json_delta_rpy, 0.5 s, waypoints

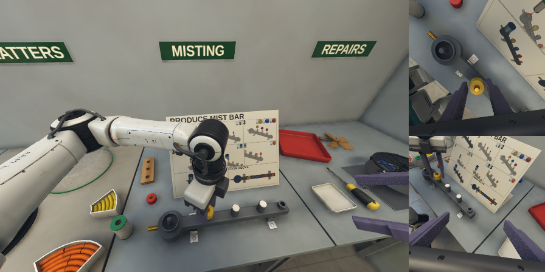R 411 -280 206, 33 65 -69, 89 -46 0, 128. L 344 66 96, 0 0 -100, 97 -23 0, 43. Base. Head 15 36. Camera 154 23 503, 78 21 -59, 26 -96 0

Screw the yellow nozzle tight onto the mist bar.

{"right": {"position": {"x": 0.0, "y": 0.1, "z": -0.3}}, "left": {"position": {"x": 0.1, "y": 0.1, "z": 0.1}, "rotation": {"roll": 0.0, "pitch": 0.0, "yaw": -0.5}, "grip": 0.26}, "base": {"forward": -0.2, "left": -0.1, "turn_left": 0.0}}
